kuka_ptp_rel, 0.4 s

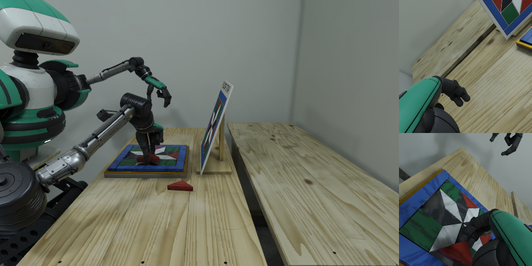R joints 65 38 -50 116 82 -74 -29, 446 -5 858, 8 9 -99, -1 100 8, 26, tips 15 26 124, 24 67 125, 6 66 125, -10 44 56, -22 41 51. L joints 124 112 -90 124 93 -73 3, 409 430 954, 0 0 -100, -98 17 0, 60, tips 15 -9 124, 24 -84 125, 7 -85 126, -10 -40 66, -21 -39 59. Torso joints 156. Base. Camera 616 -785 1155, -1 96 -27, 100 1 0

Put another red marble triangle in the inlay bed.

R: PTP_REL {A1 -2.34, A2 1.24, A3 0.66, A4 0.67, A5 0.36, A6 2.37, A7 -2.99}
R: GRIP(11.2)
L: GRIP(60.0)
